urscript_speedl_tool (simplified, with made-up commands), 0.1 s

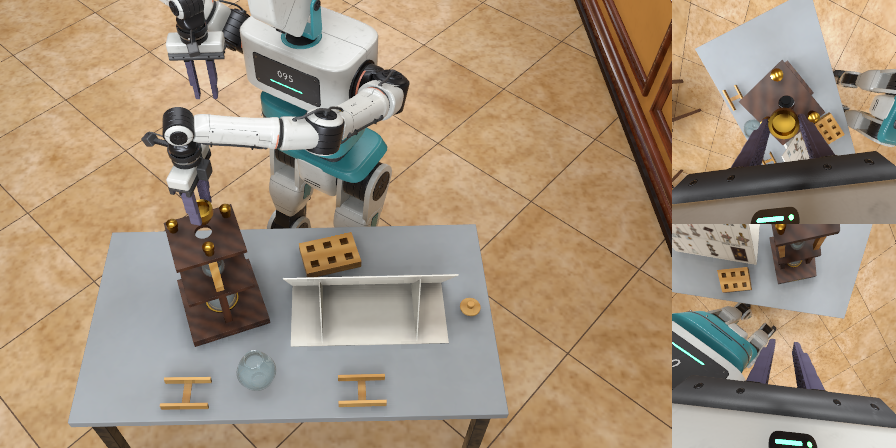R -347 1150 1321, 0 100 0, -100 0 -2, 32. L -335 1222 1006, 0 100 0, 23 0 97, 53. Base. Camera 1655, -2 79 62, 100 2 0

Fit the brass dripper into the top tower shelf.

right: speedl(in_tool([0.000, 0.000, 0.000, 0.00, 0.00, 0.00]), a=5)
right: rq_move(191)
left: speedl(in_tool([0.056, 0.021, 0.126, 0.00, 0.00, 0.00]), a=5)
left: rq_move(169)
set_base([0.000, 0.000, 0.00])
